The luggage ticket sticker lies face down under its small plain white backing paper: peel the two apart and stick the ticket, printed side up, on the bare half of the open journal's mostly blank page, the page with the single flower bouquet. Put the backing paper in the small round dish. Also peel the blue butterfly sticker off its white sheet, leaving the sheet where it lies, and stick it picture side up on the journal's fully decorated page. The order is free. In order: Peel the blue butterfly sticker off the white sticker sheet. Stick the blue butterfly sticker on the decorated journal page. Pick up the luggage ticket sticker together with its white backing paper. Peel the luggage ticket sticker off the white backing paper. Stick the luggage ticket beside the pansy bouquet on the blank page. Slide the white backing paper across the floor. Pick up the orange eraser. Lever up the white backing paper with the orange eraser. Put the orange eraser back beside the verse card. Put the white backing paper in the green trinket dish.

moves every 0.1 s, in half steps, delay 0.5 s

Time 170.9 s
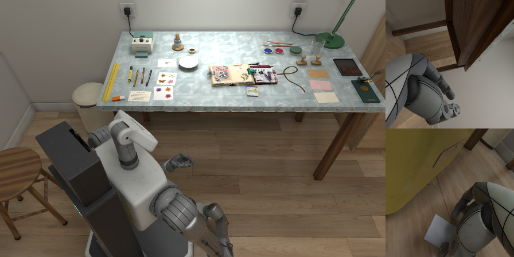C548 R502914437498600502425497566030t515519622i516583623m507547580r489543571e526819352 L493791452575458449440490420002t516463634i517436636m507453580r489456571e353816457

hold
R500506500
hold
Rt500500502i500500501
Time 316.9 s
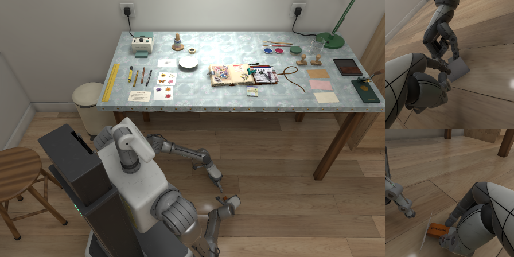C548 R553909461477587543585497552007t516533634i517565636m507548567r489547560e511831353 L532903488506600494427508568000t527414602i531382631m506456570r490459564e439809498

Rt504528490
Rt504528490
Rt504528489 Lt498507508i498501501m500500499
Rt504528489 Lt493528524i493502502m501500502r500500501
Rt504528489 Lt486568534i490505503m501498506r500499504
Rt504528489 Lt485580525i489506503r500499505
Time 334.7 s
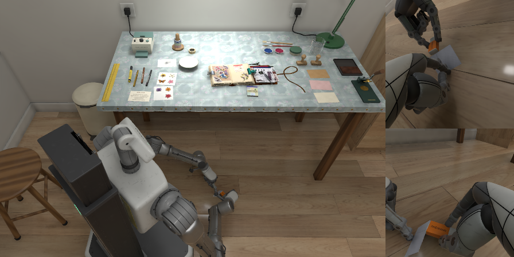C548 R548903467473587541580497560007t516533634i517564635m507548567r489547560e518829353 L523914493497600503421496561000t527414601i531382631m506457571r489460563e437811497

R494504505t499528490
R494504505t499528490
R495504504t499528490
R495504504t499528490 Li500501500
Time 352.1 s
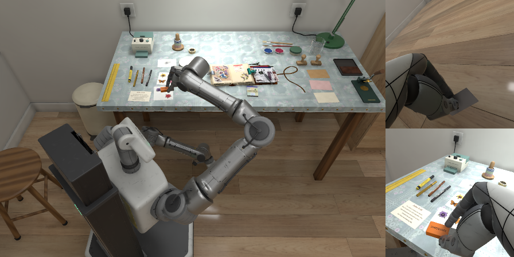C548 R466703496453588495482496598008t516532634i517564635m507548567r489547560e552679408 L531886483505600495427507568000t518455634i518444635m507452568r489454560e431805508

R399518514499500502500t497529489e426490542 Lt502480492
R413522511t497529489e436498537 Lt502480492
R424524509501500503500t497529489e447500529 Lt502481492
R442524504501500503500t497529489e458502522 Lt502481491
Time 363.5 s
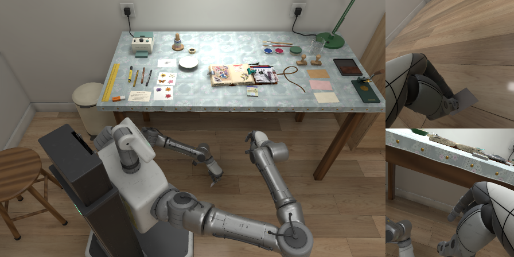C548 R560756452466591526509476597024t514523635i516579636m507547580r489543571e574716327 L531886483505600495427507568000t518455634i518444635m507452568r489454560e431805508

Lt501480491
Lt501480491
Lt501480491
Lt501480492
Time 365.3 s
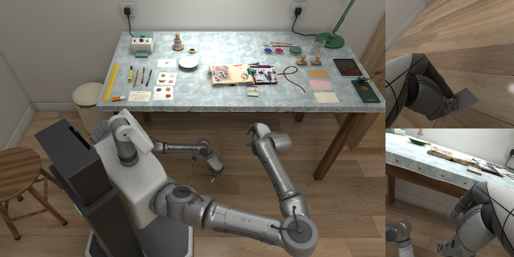C548 R560742452466591526509476597024t514523635i516579636m507547580r489543571e574703327 L531872483505600495427506568000t518455634i518444635m507452568r489454560e428806491

Lt501480491e504484498
Lt501480492
Lt501480492
Lt501480492
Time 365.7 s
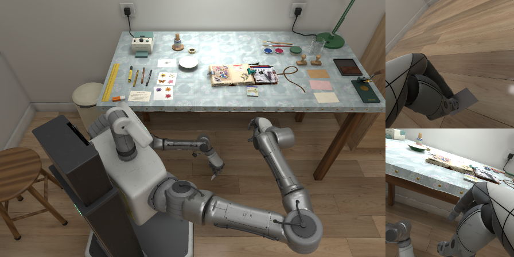C548 R560733452466591526509476597024t514523635i516579636m507547580r489543571e574694327 L531863483505600495427507568000t518455634i518444635m507452568r489454560e429798491

Lt501480491
L499496494498498499500t501480491
L497488476491494499500t501480491
L495474451480486501500t501480491e480510491
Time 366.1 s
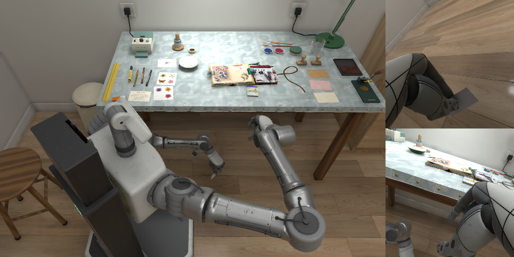C548 R560731452466591526509476597024t514523635i516579636m507547580r489543571e574691327 L531861483505600495427507568000t518455634i518444635m507452568r489454560e429793491

L491456424464476500500t501480491e463516490
L483434404448466498500t501480492e441524484
L474410395434460494500t501480492e417530473
L464386400422456486500t501480492e395534463
L454366408415456479500t501480491e377534446
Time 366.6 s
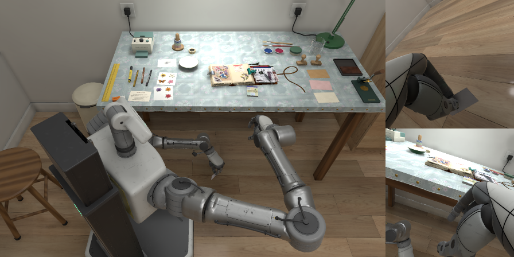C548 R560731452466591526509476597024t514523635i516579636m507547580r489543571e574691327 L531860481505600493426508567000t518455634i518444635m507452568r489454560e428794490

L443352420414458470500t501480491e369528433
L435342436422462466500t501480491e371518430
L429346454430468467500t501480491e384508436
L433360467445476470500t501480492e405500448
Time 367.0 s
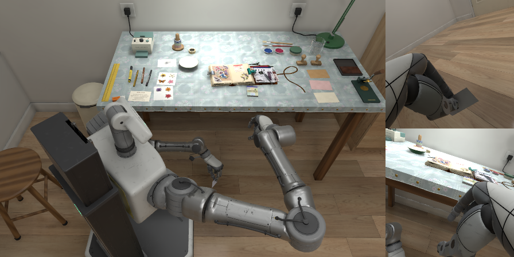C548 R560731452466591526509476597024t514523635i516579636m507547580r489543571e574691327 L528847462511592463414528543000t518455634i518444635m507452568r489454560e416799486

L442386478459484475500t500480492e430494464
L457418488472490484500t500480492e454494479
L475452495485496490500t501480491
Lt501480491
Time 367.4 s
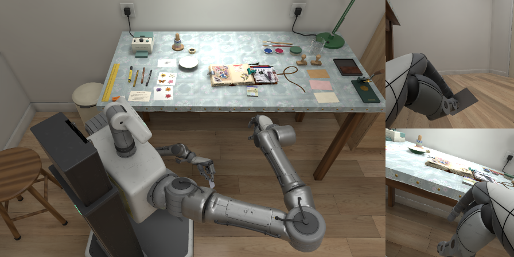C548 R560731452466591526509476597024t514523635i516579636m507547580r489543571e574691327 L519816444542555428416555493000t518455634i518444635m507452568r489454560e390805474

L498494499497500498500t500480491
Lt500480491
L498498499t500480491
R498496499 Lt500480492
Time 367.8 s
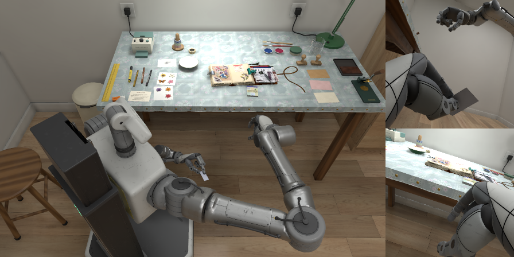C548 R560731452466591526509476597024t514523635i516579636m507547580r489543571e574691327 L508791439559525423429561465000t518455634i518444635m507452568r489454560e374804465

R498494499 L498494499t500480492
R498488499e500490500 L498488499t500480492e502488504
R497480501e502482501 L500480500t500480491e502478504
R497472501e502474501 L499474502t500480491e502470501
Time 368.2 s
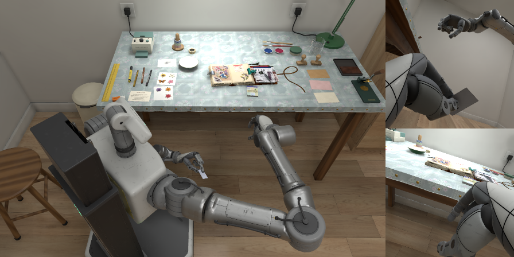C548 R560731452466591526509476597024t514523635i516579636m507547580r489543571e574691327 L507789439560521423430561462000t518455634i518444635m507452568r489454560e373804464

R497468501e502470501 L497468501t500480491e501468498
R497460501e502464501 L498460499t500480491e500462500
R497454501e500458500 L498454499t500480491e502458501
R498450499e500456500 L498450499t500480491e503456502
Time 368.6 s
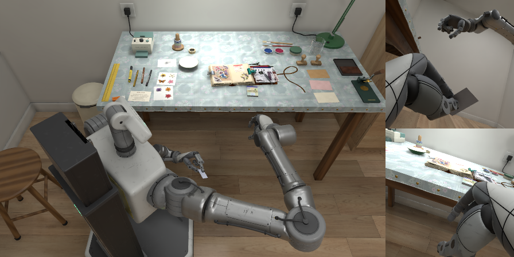C548 R560729452466591526509476597024t514523635i516579636m507547580r489543571e574690327 L507787438560521423430561463000t518455634i518444635m507452568r489454560e373803465

R498444499e500454500 L497444501t500480492e503458502
R497448501e500458500 L499448502t500480492e503458502
R497452501e502458501 L499454502t500480492e502458501
R497456501e502458501 L498458499t500480491e503458499
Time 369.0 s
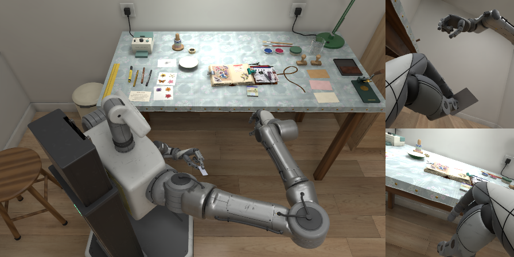C548 R560722452466591526509476597024t514523635i516579636m507547580r489543571e574684327 L507780438560521423430561463000t518455634i518444635m507452568r489454560e373796465

R498456499e502458501 L498456499t500480491e503458499
R497456501e502460501 L498456499t500480491e502458501
R497458501e502460501 L498456499t500480491e502458501
R497456501e502458501 L498456499t500480491e502458501
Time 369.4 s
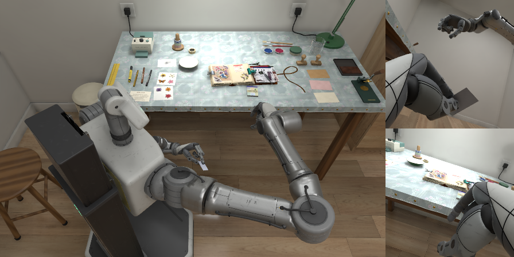C548 R560712452467591526509476597024t514523635i516579636m507547580r489543571e574674327 L507769439560521423430561463000t518455634i518444635m507452568r489454560e373788465

R497456501e502458501 L497458501t500480492e502458501
R497456501e502460501 L497458501t500480492e502458501
R497458501e502462501 L497460501t500480492e502458501
R498456499e500460500 L500454500t500480491e503458499
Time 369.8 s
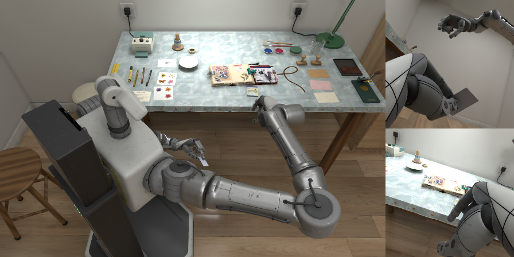C548 R560703452466591526509476597024t514523635i516579636m507547580r489543571e574665327 L507761439560521423430561463000t518455634i518444635m507452568r489454560e373779465

R498456499e500458500 L500454500t500480491e503456499
R497452501e502456501 L498452499t500480491e502456501
R497454501e501456503 L497454501t500480491e502456501
R497454501e502458501 L497456501t500480491e502456501
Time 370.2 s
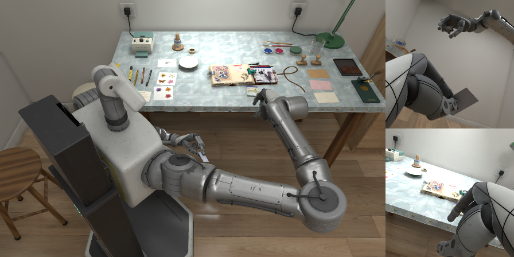C548 R560694452466591526509476597024t514523635i516579636m507547580r489543571e574657327 L507752439560521423430561463000t518455634i518444635m507452568r489454560e373770465

R497456501e502458501 L497458501t500480492e502456501
R497456501e502458501 L498458499t500480492e502456501
R497454501e500456500 L498454499t500480492e503456502
R497454501e500456500 L498454499t500480491e503456502
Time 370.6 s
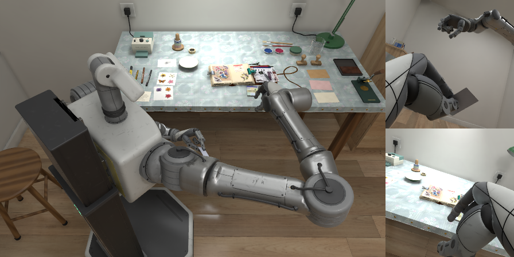C548 R560685452466591526509476597024t514523635i516579636m507547580r489543571e574648327 L507743438560521423430561463000t518455634i518444635m507452568r489454560e373761465

R498456499e500458500 L497456501t500480491e502458501
R497456501e502460501 L497458501t500480491e502458501
R497454501e502460501 L497454501t500480491e502458501
R496454499e502458501 L497454501t500480491e503458499
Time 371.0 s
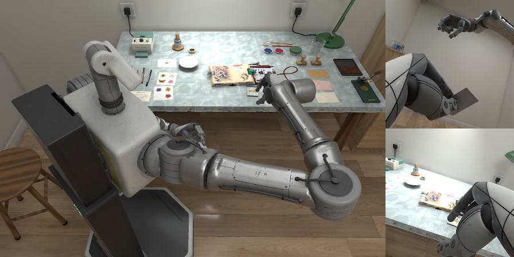C548 R560676452466591526509476597024t514523635i516579636m507547580r489543571e574639327 L507734438560521423430561463000t518455634i518444635m507452568r489454560e373752465

R496458499e500458500 L497458501t500480492e503458499
R497456501e502460501 L498458499t500480492e503458502
R497454501e502460501 L498456499t500480492e503458502
R497456501e502460501 L498456499t500480491e503458502
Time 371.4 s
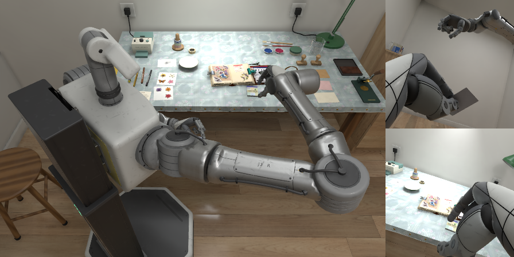C548 R560667452466591526509476597024t514523635i516579636m507547580r489543571e574630327 L507725438560521423430561463000t518455634i518444635m507452568r489454560e373743465

R497458501e502460501 L497458501t500480491e503458499
R497456501e502458501 L497456501t500480491e502458501
R498456499e500458500 L497456501t500480491e502458501
R497456498e500460500 L498456499t500480491e503458502
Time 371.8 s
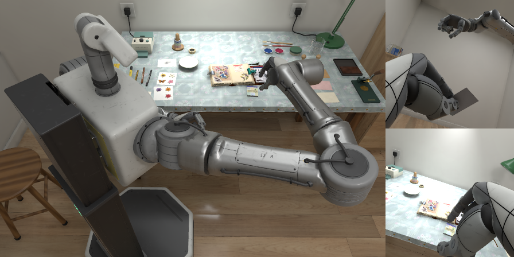C548 R560659452466591526509476597024t514523635i516579636m507547580r489543571e574621327 L507716438560521423430561463000t518455634i518444635m507452568r489454560e373734465

R496456499e502460501 L498456499t500480492e502458501
R497456501e501458503 L497456501t500480492e502458501
R497458501e501460503 L497458501t500480492e502458501
R497456501e502460501 L497458501t500480491e502458501
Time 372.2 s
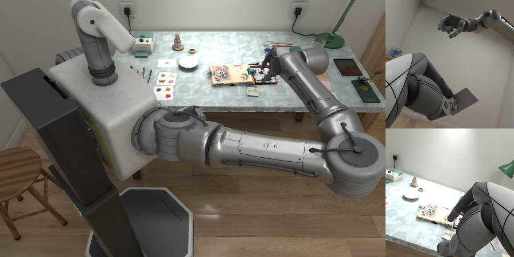C548 R560650452466591526509476597024t514523635i516579636m507547580r489543571e574612327 L507708439560521423430561463000t518455634i518444635m507452568r489454560e373726465

R496458499e502460501 L498458499t500480491e503458499
R497462501e502460501 L497462501t500480491e503458499
R497470501e502464501 L497470501t500480491e502460501
R497476501e502474501 L497476501t500480491e502470501
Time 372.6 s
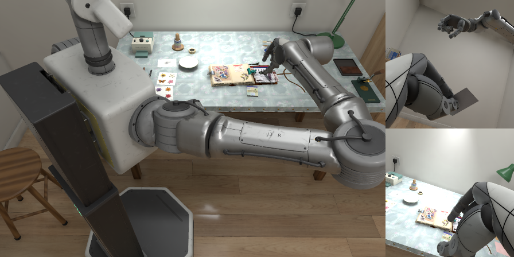C548 R560641452466591526509476597024t514523635i516579636m507547580r489543571e574603327 L507699439560521423430561463000t518455634i518444635m507452568r489454560e373717465

R496482499e502484501 L497484501t500480492e503482502
L497490501t500480492e503492502
Lt500480492e503498502
Lt500480491
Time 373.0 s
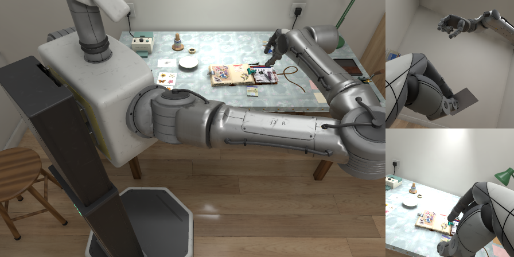C548 R560634452466591526509476597024t514523635i516579636m507547580r489543571e574595327 L507691439560521423430561463000t518455634i518444635m507452568r489454560e373708465

Lt500480491
Lt500480491
Lt500480491
Lt500480491 E510495
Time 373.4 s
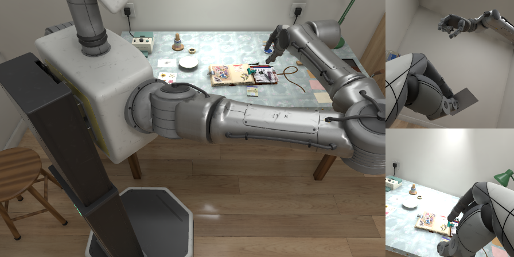C548 R560631452466591526509476597024t514523635i516579636m507547580r489543571e574591327 L507689439560521423430561463000t518455634i518444635m507452568r489454560e373704465

Lt500480492 E535485
Lt500480492 E568470
Lt500480492 E599457
Lt500480491 E617450
Li504519491 E616450
Lt504482491 E596459
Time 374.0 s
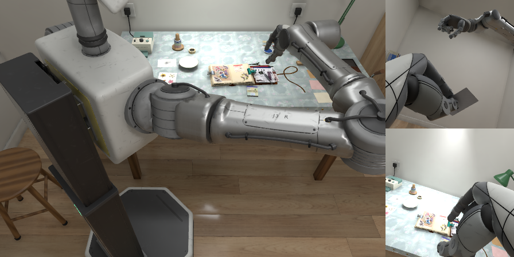C548 R560631452466591526509476597024t514523635i516579636m507547580r489543571e574591327 L507688439560521423430561463000t518455634i518444635m507452568r489454560e373704465

Li504518492 E561474
Lt504483492i504517492
hold
Lt503484492i503516493
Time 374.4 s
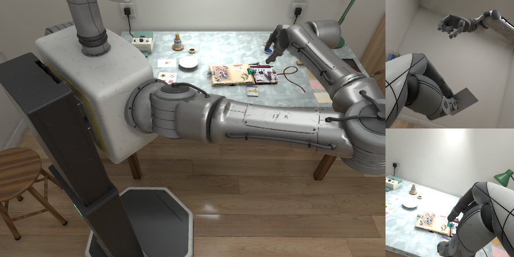C548 R560631452466591526509476597024t514523635i516579636m507547580r489543571e574591327 L507688439560521423430561463000t518455634i518444635m507452568r489454560e373704465

Li504515493
hold
Lt503485492i501514493
L497498505t503487494
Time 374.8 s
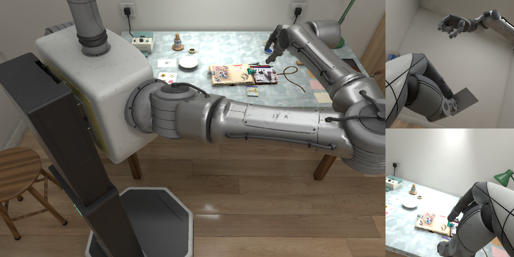C548 R560631452466591526509476597024t514523635i516579636m507547580r489543571e574591327 L507688439560521423430561463000t518455633i518445635m507452568r489454560e373704465

L497496530506502505500i493512494
L495494560512502511500t502488496i497517492
L494492585515502514500i499519492
L492492598515502516500t503487496i500520491
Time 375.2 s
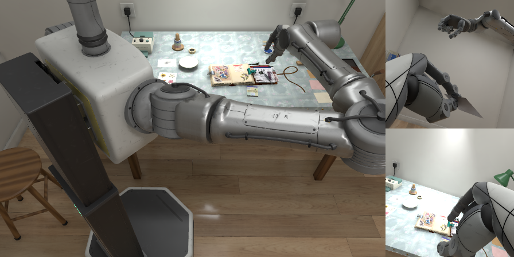C548 R560631452466591526509476597024t514523635i516579636m507547580r489543571e574591327 L507688439560521423430561463000t519451631i529448634m507452568r489454560e373704465

L492490613518502520500t503485494i503521490e501462587
L492490626521502523500t503484494i504521490
L492490634524502524500
L491490638524502524500
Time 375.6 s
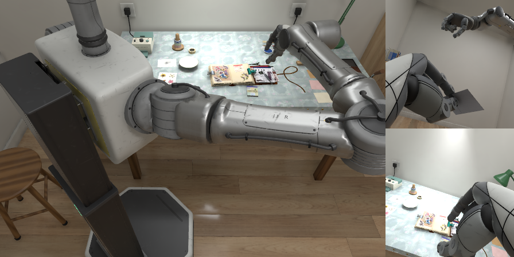C548 R560631452466591526509476597024t514523635i516579636m507547580r489543571e574591327 L506688447558528423427559466000t518452631i520443635m507452568r489454560e373702470

L492490634525502526500t498483494i503522490
L492490626525502526500t498483493
L491494616526502525500t497483493
L490496607526502525500t497484493
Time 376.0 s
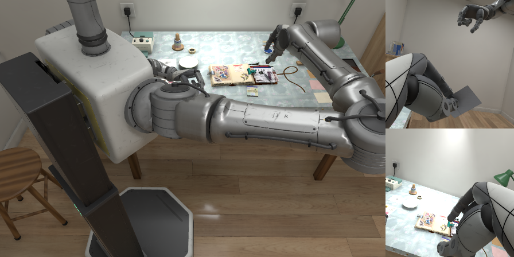C548 R560631452466591526509476597024t514523635i516579636m507547580r489543571e574591327 L505687471551546427418552475000t518453632i519443635m507452568r489454560e373694488

L491500597527502527500t497484493
L491502588528502529500t496484493
L491506580528502529500t496484493i503523489
L491506574529502529500t495484493
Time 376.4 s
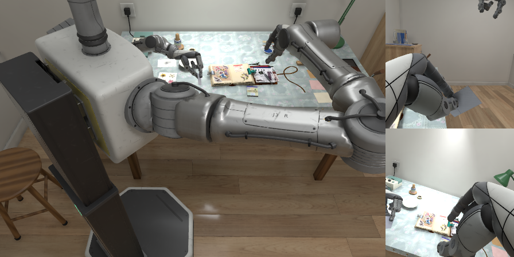C548 R560631453466591526509476597024t514523635i516579636m507547580r489543571e574591327 L503687499539566436409539485000t518453632i519443636m507452568r489454560e374679510

L491508567529502529500t495484493
L491508567529502529500t494483493
L491508567528502529500t493483493i504523489
L491510567528504529500t493483493
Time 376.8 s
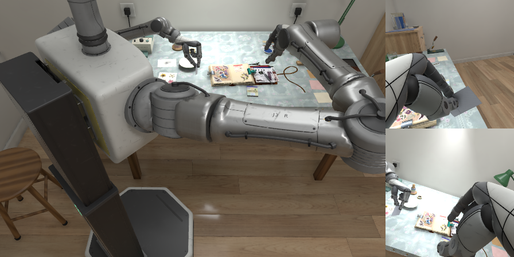C548 R560631453467591526509476597024t514523635i516579636m507547580r489543571e574590327 L500688519524583449403523492000t518453632i519443636m507452568r489454560e379665522

L492510565529504529500t493483492
L492512565529504529500t493483492
L494514562529502529500t493483493
L496518557528502529500t493483493i503523490
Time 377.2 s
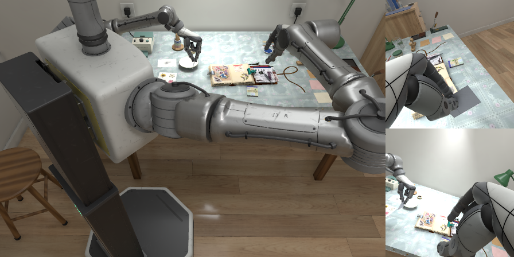C548 R560631452467591526509476597024t514523635i516579636m507547580r489543571e574590327 L498691535505594467400504496000t518453633i518443636m507452568r489454560e385655530

L500520554529504529500t493483493
L500524554529504529500t493483493
L500526550529504529500t493482492i504523489
L503528545527504527500t493482492
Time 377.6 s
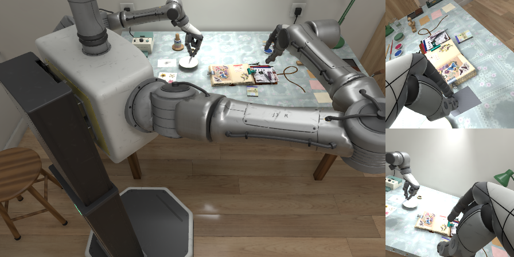C548 R560631453467591526509476597024t514523635i516579636m507547580r489543571e574590327 L495694550484598485401483498000t518453632i519443636m507452568r489454560e393648534

L503526539526504524500t493482492
L504524534523502522500t493482492
L502522529520502519500t493482492i503522489
L501518525517502516500t493482492
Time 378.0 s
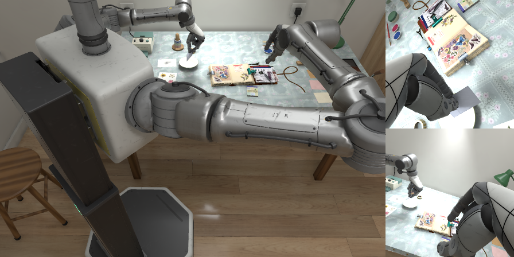C548 R560631452467591526509476597024t514523635i516579636m507547580r489543571e574590327 L494699563463593504407464494000t518454633i518444636m507452568r489454560e403644536

L500512515t493482492
L501504502505502503500t493482492
Lt493482492
Lt493482492
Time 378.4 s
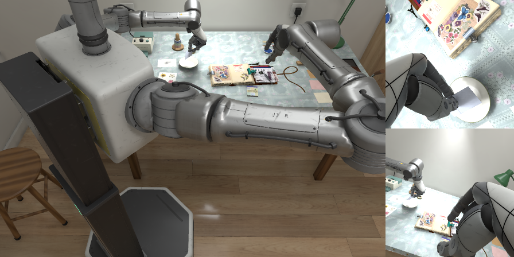C548 R560631452467591526509476597024t514523635i516579636m507547580r489543571e574590326 L494703572448583519415449488000t518453633i519444636m507452568r489454560e414644536

L498500499t493482492
Lt493482492
L498500499t493482492
L498502499t493482492
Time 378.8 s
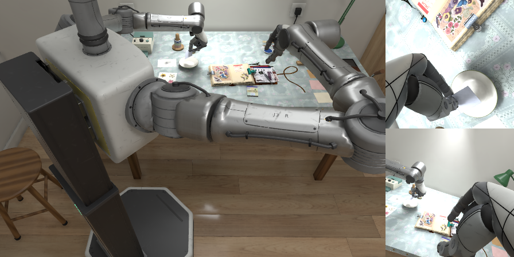C548 R560631452466591526509476597024t514523635i516579636m507547580r489543571e573590326 L495705575444579525417445486000t518453633i519443636m507452568r489454560e419644535

Lt493482492
Lt493482492
L498498499t493482492
Lt493482492
L496502499496498499500t493482492
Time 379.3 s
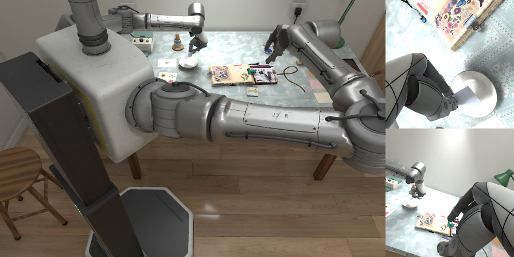C548 R560631452466591526509476597024t514523635i516579636m507547580r489543571e574590326 L494706575444579525417445486000t518453633i519443636m507452568r489454560e419644535

L496512501490494501500t493482492
L497524503485490500500t493482492
L497532505481488499500t493482492
L495534504481488499500t493482492
L495532504484488501500t493482492
L497526503489492499500t493482492
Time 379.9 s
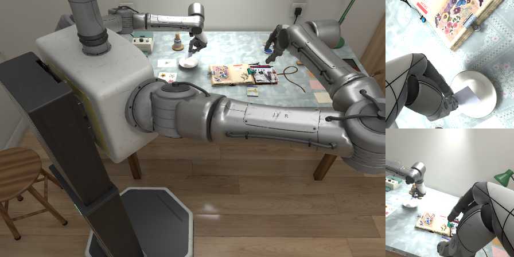C548 R560631452466591526509476597024t514523635i516579636m507547580r489543571e574590326 L494706575444579524417445486000t518453633i519443636m507452568r489454560e419644535

L498520501494496500500t493482492
L498516499498498499500t493482492
L499512498t493482492
L498506499t493482492
